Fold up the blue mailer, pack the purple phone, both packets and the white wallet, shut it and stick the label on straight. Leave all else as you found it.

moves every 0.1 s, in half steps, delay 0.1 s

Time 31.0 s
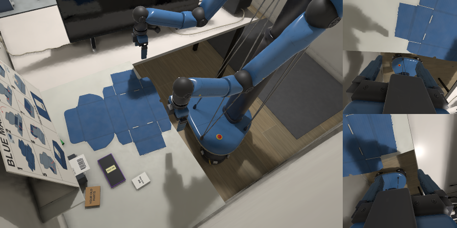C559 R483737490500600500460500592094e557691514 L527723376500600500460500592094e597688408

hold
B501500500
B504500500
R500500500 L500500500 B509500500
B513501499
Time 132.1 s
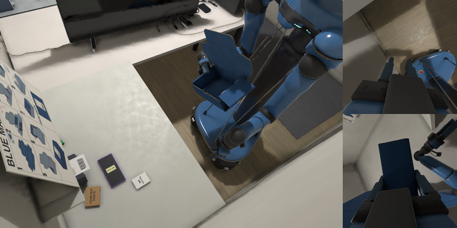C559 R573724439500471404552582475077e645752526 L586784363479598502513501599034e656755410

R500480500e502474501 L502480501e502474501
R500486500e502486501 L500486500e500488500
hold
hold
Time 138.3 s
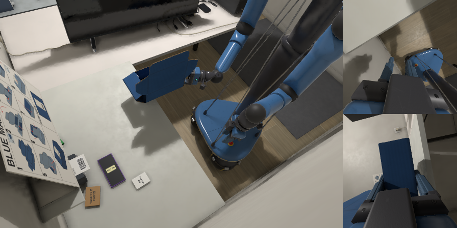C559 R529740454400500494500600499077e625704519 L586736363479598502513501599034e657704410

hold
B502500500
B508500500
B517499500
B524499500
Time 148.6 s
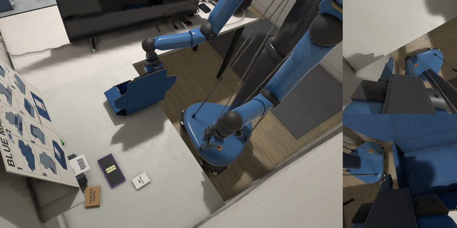C559 R508761450524588459414500448044e570699498 L562736354479598502513501599034e633704400

hold
hold
hold
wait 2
R501498477500518500500
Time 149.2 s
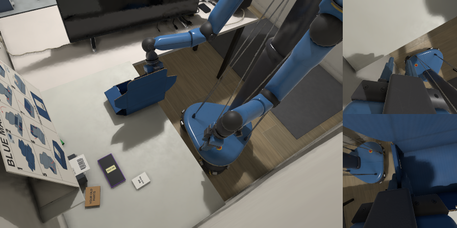C559 R508761450524588459414500448013e570699498 L562736354479598502513501599034e633704400

R503496456500534500500
R504496449500538500500
R501496450500540500500
R496498449500540500500
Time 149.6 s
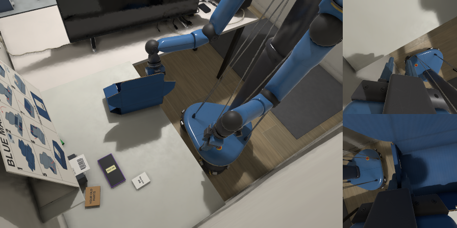C559 R509760443516588456406500467013e574700497 L562736354479598502513501599034e633704400

R495498448499538502500
R492498448497538501500
R487498448497540501500
R486498447500540500500
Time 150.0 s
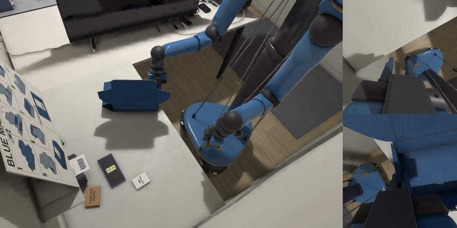C559 R508760431502588453400500497013e577701495 L562736354479598502513501599034e633704400

R483498447500538500500
R479498449500538500500
R476500450499538502500
R476500450499540502500
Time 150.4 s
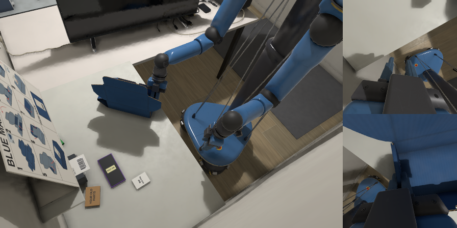C559 R504760419488588455404500527013e576700491 L562736354479598502513501599034e633704400

R476498454500540500500
R477498460500538500500
R478498465500538500500
R476498471500540500500
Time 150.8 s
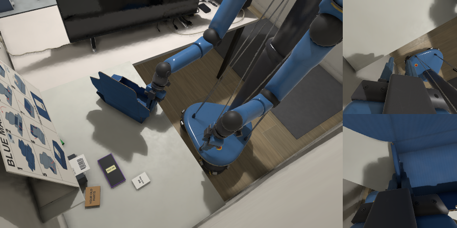C559 R498760409475588460416500554013e573697484 L562736354479598502513501599034e633704400

R475498473500540500500
R472500474500538500500
R470500477500538500500
R472500481500538500500
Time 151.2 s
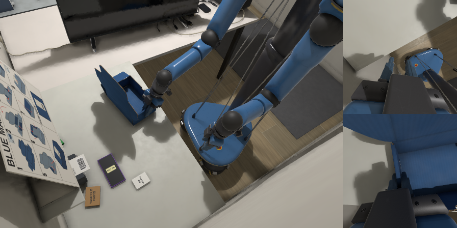C559 R492760403464588470436500577013e569693476 L562736354479598502513501599034e633704401

R475500483500534500500
R484500489500520500500
R492500494500510500500
hold
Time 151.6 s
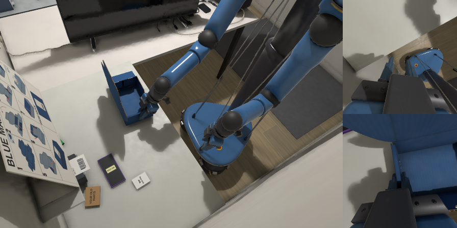C559 R487760399458588479456500590013e564688468 L562736354479598502513501599034e633704401

hold
hold
R502500501498500499531
hold
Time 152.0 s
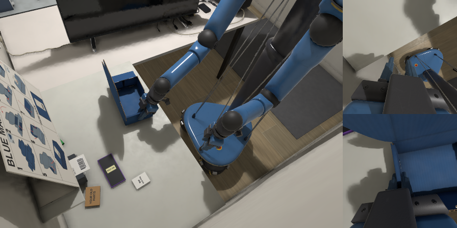C559 R486760399457588480457500590013e563687467 L562736354479598502513501599034e633704401

hold
hold
hold
hold
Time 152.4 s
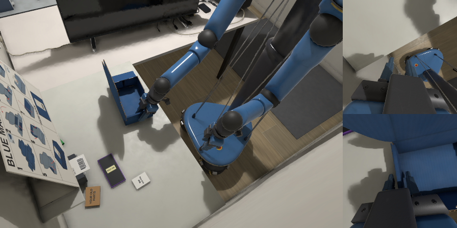C559 R487760399458588480457500590040e563687468 L562736354479598502513501599034e633704400

hold
hold
R500488500
R500470500
R500454500
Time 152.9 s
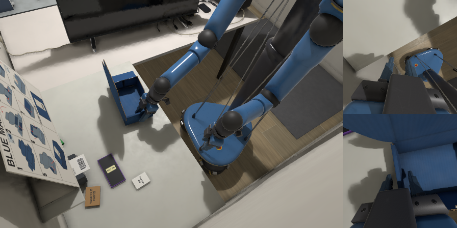C559 R487760399458588480457500590044e564688468 L562736354479598502513501599034e633704400

R500444500
R500438500
R500438500
R500450500
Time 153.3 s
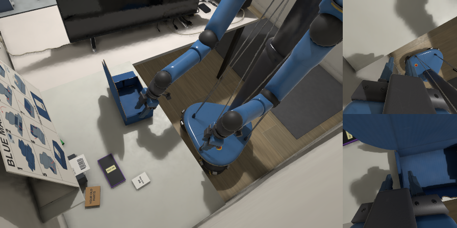C559 R487748399458588479457501590044e565689470 L562736354479598502513501599034e633704400

R500470500
R500486500
hold
hold
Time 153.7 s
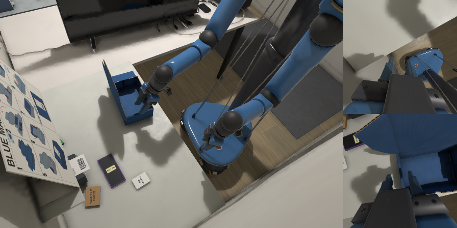C559 R487740399458588479457501590044e565689470 L562736354479598502513501599034e633704400

hold
R514496543503500495500
R529492585505500489500
R536494603506502487500
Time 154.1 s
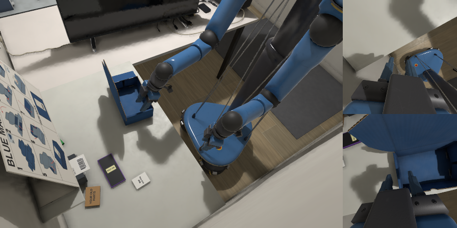C559 R489740405460590481457500590044e566691472 L562736353479598502513501599034e633704401

R535494604506502487500
R533494603507500486500
R535494601507500486500
R535494601507502486500
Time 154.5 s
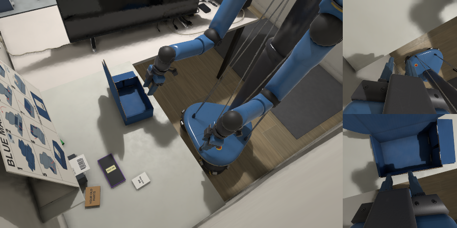C559 R496738427469594485458500591044e574698485 L562735354479598502513501599034e633704400

R535494601507502486500
R532494595506502487500
R529494585505502489500
R521496558506500492500
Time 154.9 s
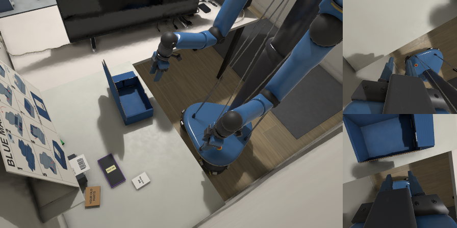C559 R504736448478597489459501591044e580702495 L562736354479598502513501599034e633704400

R510498528503500495500
R503500509
hold
hold
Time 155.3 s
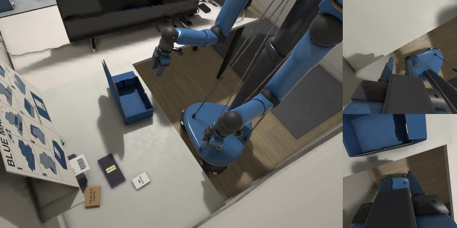C559 R506736454481598491459501591044e583702498 L562736354479598502513501599034e633704401

hold
hold
B503498500
B509494501
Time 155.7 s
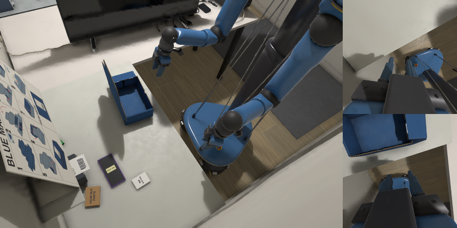C559 R506736454481598491459500591044e583702498 L562736354479598502513501599034e633704400

B515489502
B521485503
B526481503
B530478503
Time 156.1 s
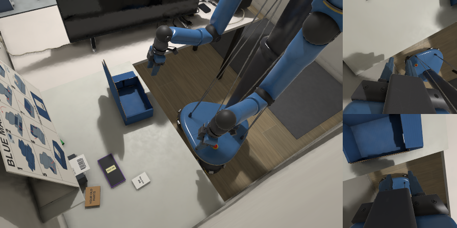C559 R497736455481598491458500591044e575702499 L554735355479598502513501599034e626704402

B532477504
B534476504
B535474504
B535474504
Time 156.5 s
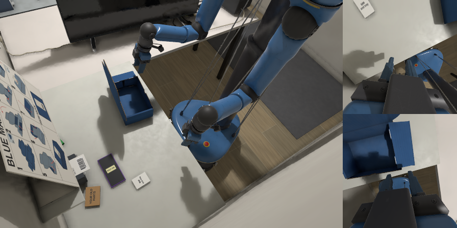C559 R479736458481598491457500590044e558702502 L537736358479598502512501599034e609704406

B534476504
B532478504
B528480503
B524482503
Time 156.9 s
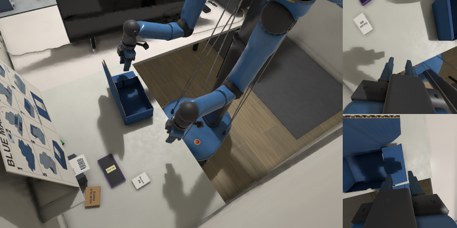C559 R463736460482598490456501590044e540702505 L522736361480598501511501599034e592704409

B519486502
B513491501
B506495501
hold
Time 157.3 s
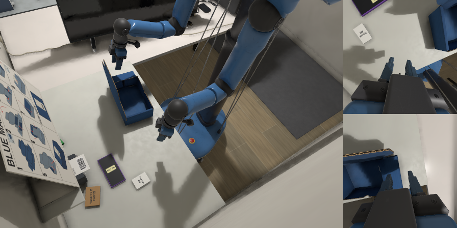C559 R452736461482598490456501590044e529702506 L512736362480598501510501599034e582704411

hold
hold
hold
hold
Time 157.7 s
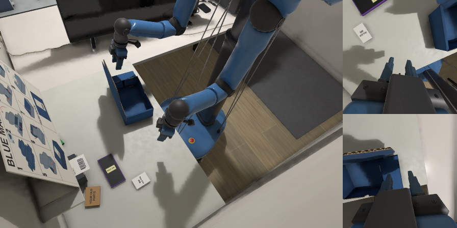C559 R453736461481598490456500590044e528702507 L513735362479598501510501600034e582704412

hold
hold
hold
hold
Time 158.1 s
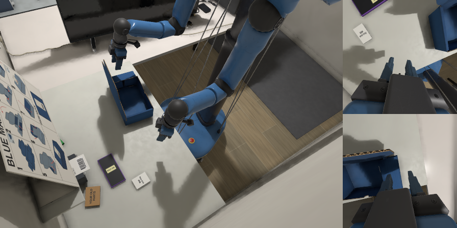C559 R453736461482598490456500590044e528702507 L512736362479598501510501600034e582704412

R506506499486498488506 L475502533499486509500
R508514498475496476513 L446506565498472518503
R509516501472496471500 L436508579495468521500
R509516501470498470519 L438506579497466522504
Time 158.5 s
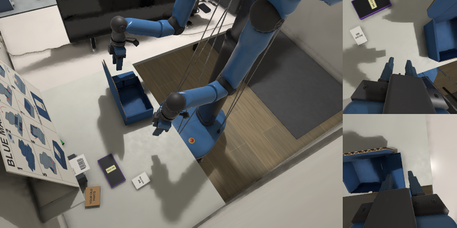C559 R454738460493597479455516588044e527702508 L505737371471596496496503600034e584704415

R510514500470498470500 L440506577497466522500
R511512498469496471509 L438508576497468522505
R509512497470496472500 L439508575497468522500
R508512498472496474500 L444510571497470522500
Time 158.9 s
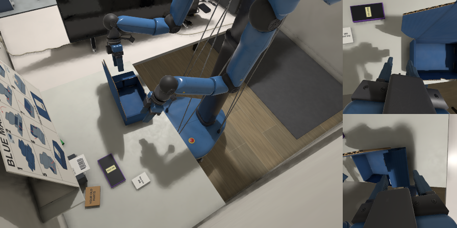C559 R456741460515589456460546579070e523702509 L491738388459590485471503596039e590704419

R506506499482498483500 L460518550499480516500
R502500501 L479526527500488510500
L491524513
L498516506501498503500
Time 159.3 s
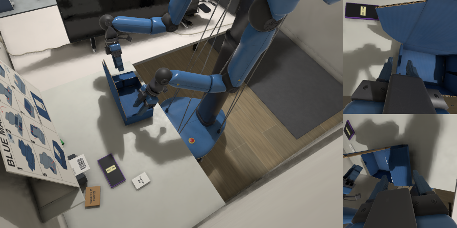C559 R457742460525582448464558573070e520701510 L484743397453585477457501590039e590704419

hold
L499502502
hold
hold
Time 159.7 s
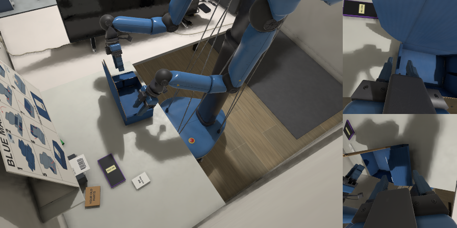C559 R457742460525582448464558574070e520701510 L484744398452585477457500590039e591704419

L500498500
hold
hold
L500498500
R500500500
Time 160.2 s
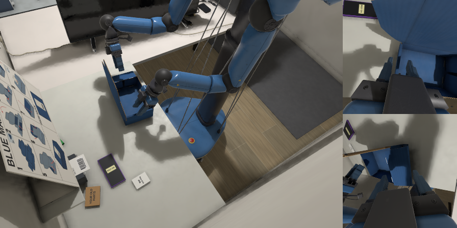C559 R457742460525582448464558574070e520701510 L484744398452585477457500590039e591704419

hold
hold
L500528500500500500497
R501504498 L498558499500500500493
R502522497 L500568500
